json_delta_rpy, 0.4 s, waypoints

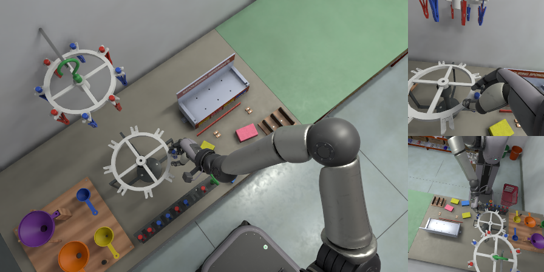R 545 -70 186, 32 58 -75, 88 -48 0, 13, tips 13 21 105, 13 57 106, 6 37 62, -8 34 55. Base. Camera 331 9 1092, 21 -20 -96, -70 -72 0

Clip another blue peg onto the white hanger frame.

{"arm": {"position": {"x": -65.9, "y": 75.3, "z": -7.9}, "rotation": {"roll": 0.8, "pitch": -0.6, "yaw": -12.5}, "thumb": {"thumb_x": 0.3, "thumb_y": -0.1, "thumb_z": 0.0}, "index": {"index_x": 0.0, "index_y": -0.1, "index_z": 0.1}, "middle": {"middle_x": 0.0, "middle_y": 0.1, "middle_z": 0.2}, "ring": {"ring_x": 0.0, "ring_y": 0.0, "ring_z": -1.3}}, "base": {"forward": 0.2, "left": -0.3, "turn_left": 0.0}}
